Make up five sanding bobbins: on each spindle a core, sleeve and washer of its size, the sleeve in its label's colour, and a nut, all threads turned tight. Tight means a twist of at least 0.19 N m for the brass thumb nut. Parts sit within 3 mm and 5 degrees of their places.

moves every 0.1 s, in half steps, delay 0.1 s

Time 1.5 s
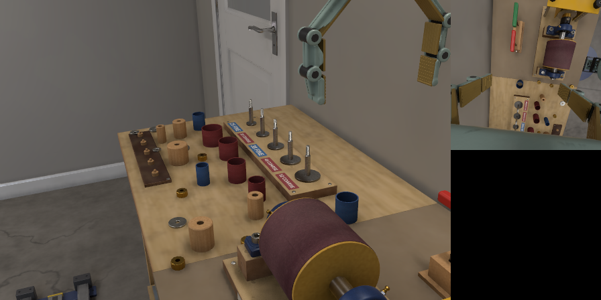C524 R555551415500600500405500469176e474388380

hold
B502500500
B508500500
B517500500
B526500500
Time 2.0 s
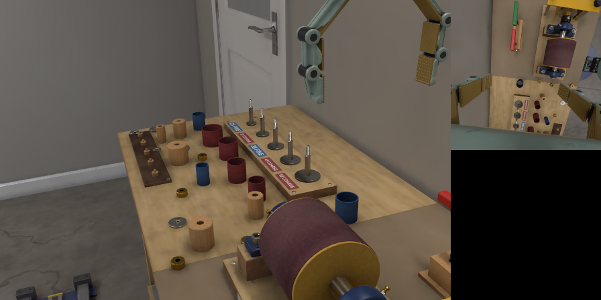C524 R554551419500600500405500469176e473388384

B533500500
B540500500
B546500500
B552501500
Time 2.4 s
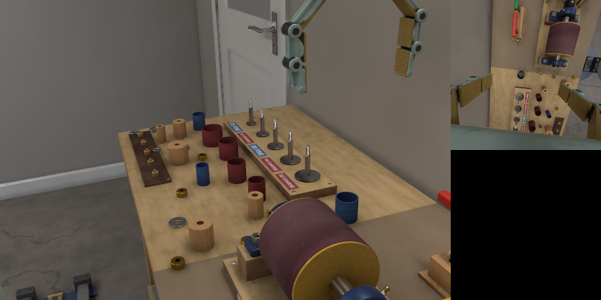C524 R549551435500600500405500469176e468388400

B556501501
B560500501
B563500500
B565500500
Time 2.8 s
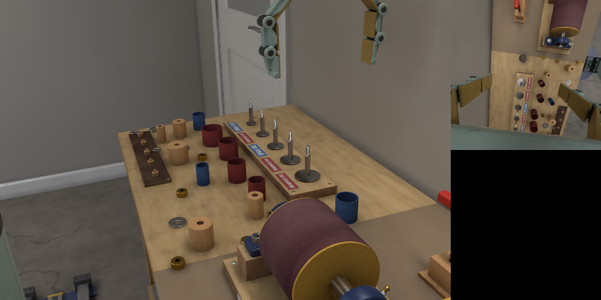C524 R540551460500600500405500469176e459388425

B566500500
B565500500
B564500500
B561500501
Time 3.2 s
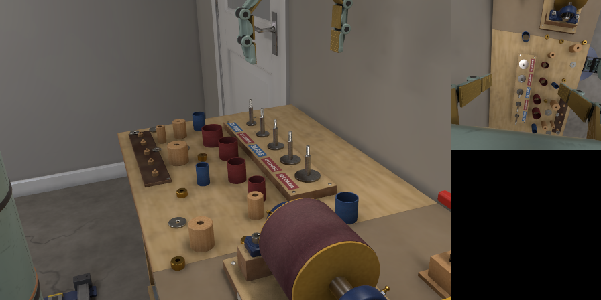C524 R531551487500600500405500469176e450388452

B558500501
B553500500
B548500500
B542500500
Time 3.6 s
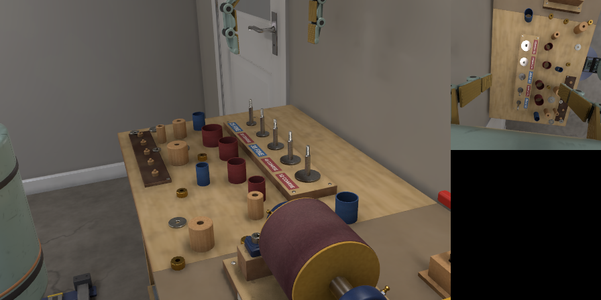C524 R524551510500600500405500468176e443388475

B535500500
B528500500
B520500500
B511500500
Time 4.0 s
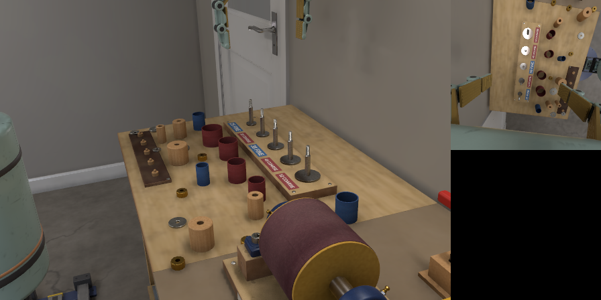C524 R520551523500600500405500468176e439388487

hold
hold
hold
hold
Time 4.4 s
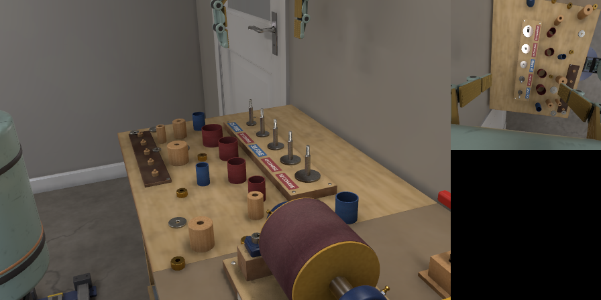C524 R520551523500600500405500468176e439388488

hold
R500504500
R500514500e500514500
R500528500e498530500
R500542500e500542500
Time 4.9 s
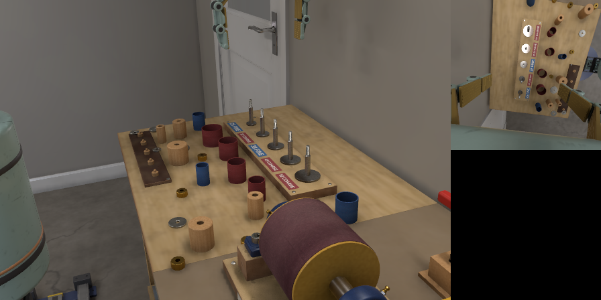C524 R519554523500600500405500468176e439392488

R500548500e504544503
R500550500e505544503
R500546500e502542502
R500540500e500540500
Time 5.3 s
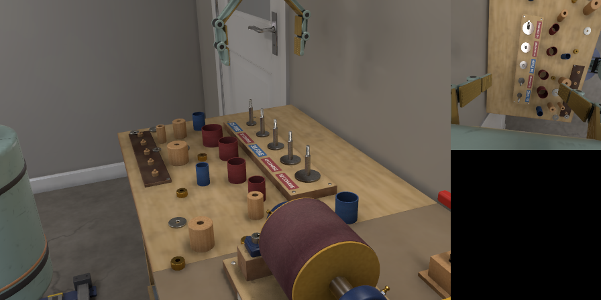C524 R519564523500600500405500468176e440401488

R500538500e498538500
R500540500e500540500
R500540500e500540500
R500538500e498540500
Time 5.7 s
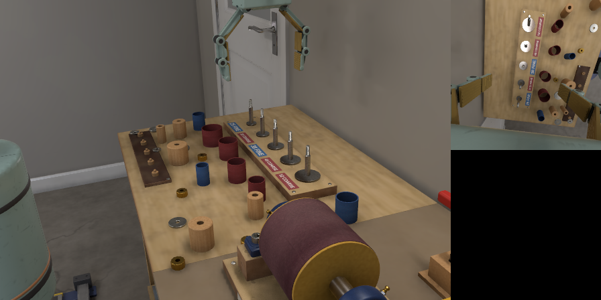C524 R519573523500600500405500468176e440410488

R500540500e498540500
R500540500e498540500
R500540500e500540500
R500538500e500540500
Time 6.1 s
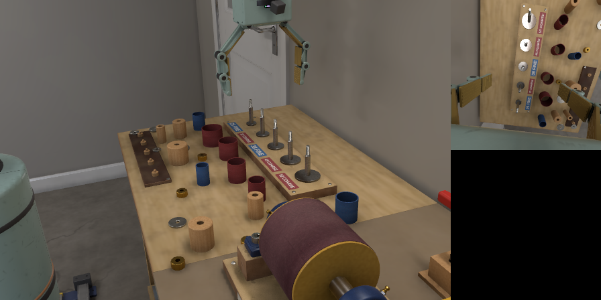C524 R520582523500600500405500468176e439419488

R500532500e496538499
R500520500e492528498
hold
hold
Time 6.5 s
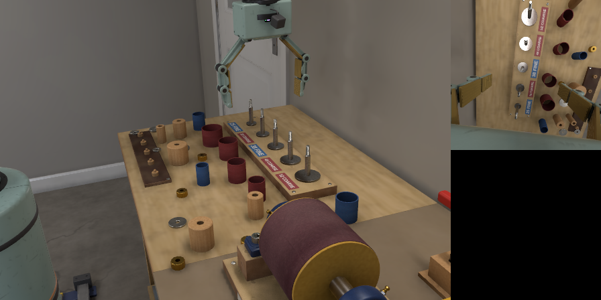C524 R520588523500600500405500468176e438425488

hold
hold
hold
R480506496500500500460
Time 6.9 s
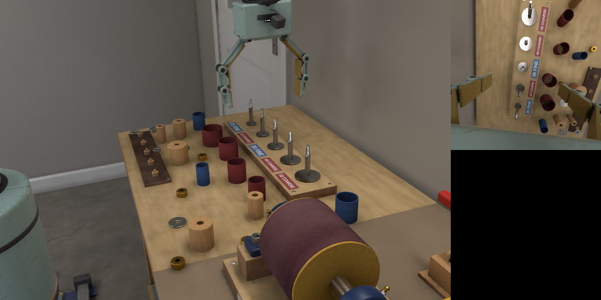C524 R520588523500600500405500468176e438425488

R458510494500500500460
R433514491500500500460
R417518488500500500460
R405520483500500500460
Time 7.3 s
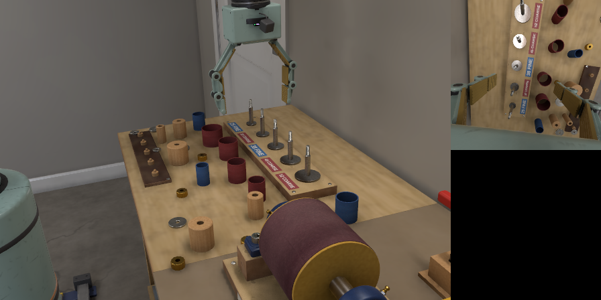C524 R509590521500600500405500468143e432421487

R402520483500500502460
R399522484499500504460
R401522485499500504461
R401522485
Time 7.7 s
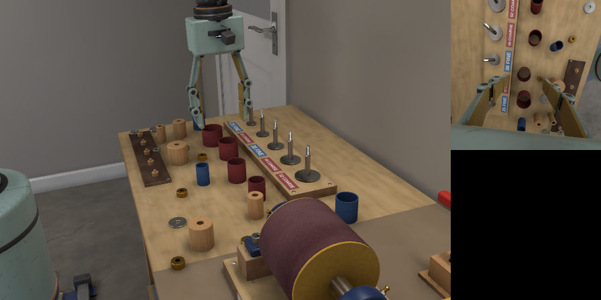C524 R487595518501600500405501469085e422415486

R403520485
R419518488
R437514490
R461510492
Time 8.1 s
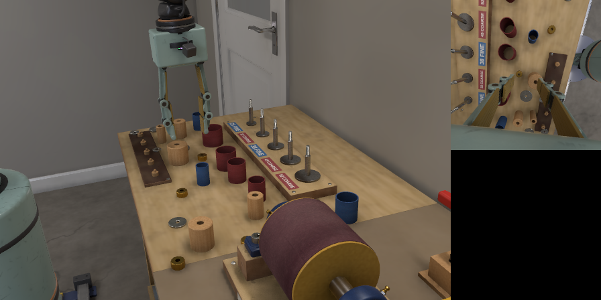C524 R468599514502600500405502469068e414412485

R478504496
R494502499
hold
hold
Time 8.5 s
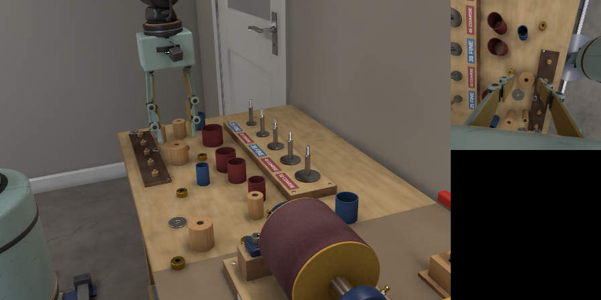C524 R463600513500600500405500469068e414412485

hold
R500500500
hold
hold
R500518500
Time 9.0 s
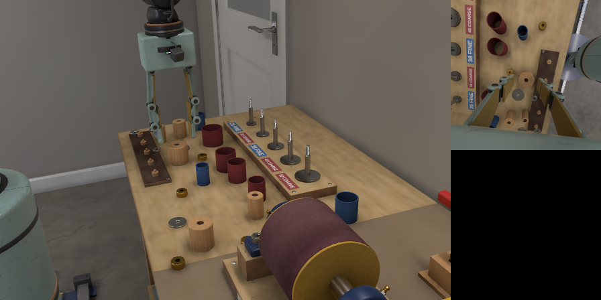C524 R463600513500600500405500469068e414412485

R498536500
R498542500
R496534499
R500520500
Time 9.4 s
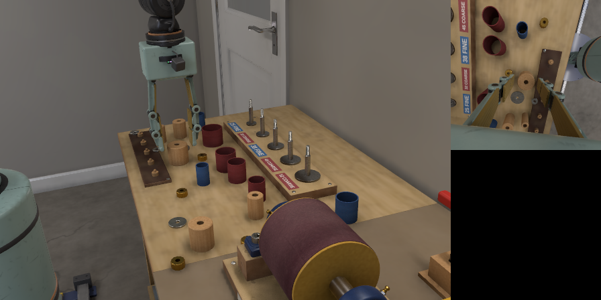C524 R463607513499600500405499469068e421416489

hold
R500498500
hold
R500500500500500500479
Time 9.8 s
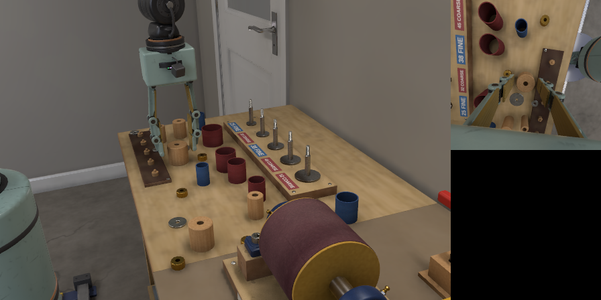C524 R463609513500600500405500469068e422417490

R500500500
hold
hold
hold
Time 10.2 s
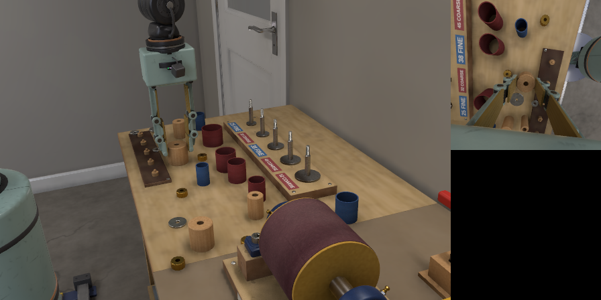C524 R463609513500600500405500469051e422417490

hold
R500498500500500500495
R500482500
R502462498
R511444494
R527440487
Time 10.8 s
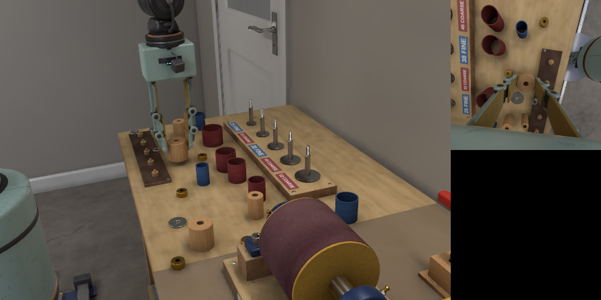C524 R464603513500600500405500469051e416413486

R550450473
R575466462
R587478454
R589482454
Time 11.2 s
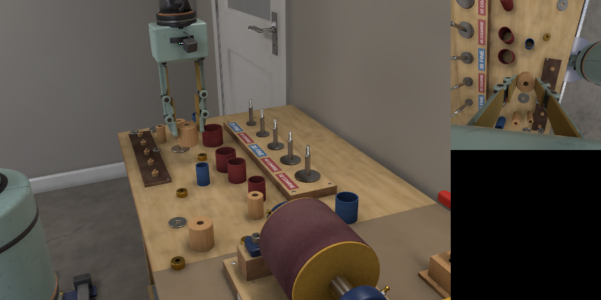C524 R476593507498600501405499468051e417412478

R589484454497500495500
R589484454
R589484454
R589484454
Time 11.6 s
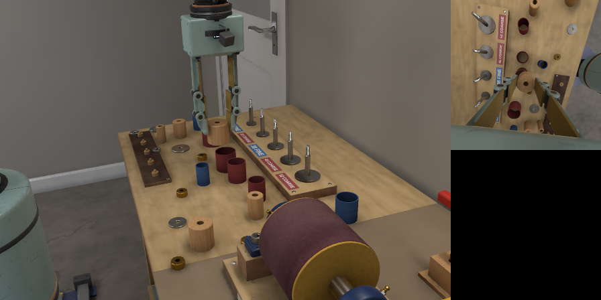C524 R496589497498600501405499468051e426415473

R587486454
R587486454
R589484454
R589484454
